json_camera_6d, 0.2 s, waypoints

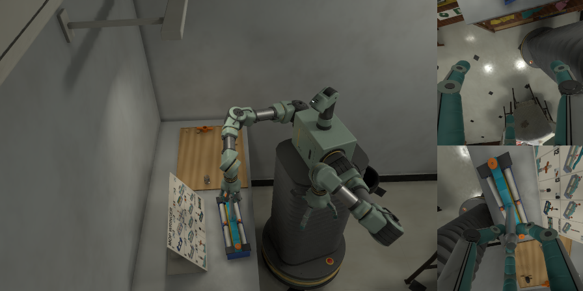R 61 249 1670, 5 70 71, -73 -46 50, 21, tips 0 -18 146, 18 10 146, -15 9 146. L 382 271 1424, 6 70 71, -30 -67 68, 142, tips 0 82 147, 71 -41 147, -71 -41 147. Base. Camera 1624, -6 -70 -71
{"right": {"position": [0.061, 0.249, 1.670], "rotation": [-0.676, 0.548, -0.492, -0.735, -0.457, 0.501], "gripper": 0.021, "thumb": [0.000, -0.018, 0.146], "index": [0.018, 0.010, 0.146], "middle": [-0.015, 0.009, 0.146]}, "left": {"position": [0.382, 0.271, 1.424], "rotation": [-0.952, 0.253, -0.173, -0.301, -0.665, 0.683], "gripper": 0.142, "thumb": [0.000, 0.082, 0.147], "index": [0.071, -0.041, 0.147], "middle": [-0.071, -0.041, 0.147]}, "base": [0.000, 0.000, 0.000]}

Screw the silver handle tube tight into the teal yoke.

{"right": {"position": [0.060, 0.249, 1.670], "rotation": [-0.974, -0.124, 0.191, 0.222, -0.702, 0.677], "gripper": 0.006, "thumb": [0.000, -0.011, 0.143], "index": [0.010, 0.007, 0.142], "middle": [-0.009, 0.005, 0.142]}, "left": {"position": [0.381, 0.271, 1.423], "rotation": [-0.952, 0.253, -0.174, -0.301, -0.664, 0.684], "gripper": 0.142, "thumb": [0.000, 0.082, 0.147], "index": [0.071, -0.041, 0.147], "middle": [-0.071, -0.041, 0.147]}, "base": [0.000, 0.000, 0.000]}
